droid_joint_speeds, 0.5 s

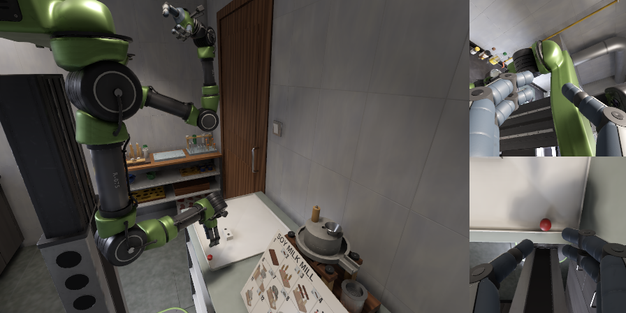R joints -26 -11 98 38 -76 102, 346 -19 113, 0 -1 -100, 13 -99 1, 34, tips 0 -26 146, 12 25 147, -12 25 147. L joints 0 57 127 142 -64 148, 279 44 958, -51 -84 -19, -55 14 82, 34, tips 0 26 145, 12 -25 147, -12 -25 147. Torso joints 828. Base. Camera 155 -781 805, 35 86 -36, 92 -38 -1

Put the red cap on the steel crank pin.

[-0.03, 0.05, -0.31, 0.06, 0.19, -0.18, 0.73, 0.000, 0.000, 0.000, 0.000, 0.000, 0.000, 0.000, 0.000, 0.000, 0.00, 0.00, 0.00, 0.00, 0.00, 0.00, 0.73, 0.000, 0.000, 0.000, 0.000, 0.000, 0.000, 0.000, 0.000, 0.000, 0.000, 0.000, 0.000, 0.000]
